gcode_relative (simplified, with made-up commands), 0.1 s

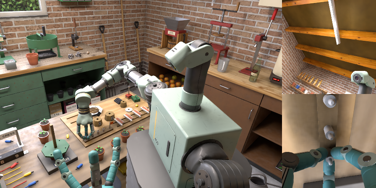R 352 -460 40, 1 18 -98, 8 98 18, 6, tips 0 -11 145, 10 6 145, -9 5 145. L 340 115 475, 5 -56 82, -6 82 57, 142, tips 0 82 147, 71 -41 147, -71 -41 147. Base. Camera 340 469 813, -27 -84 -48, -96 28 5

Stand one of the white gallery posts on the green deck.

T1 G91 G1 X0.0 Y0.0 Z0.0 A0.0 B0.0 C0.0 S0.0
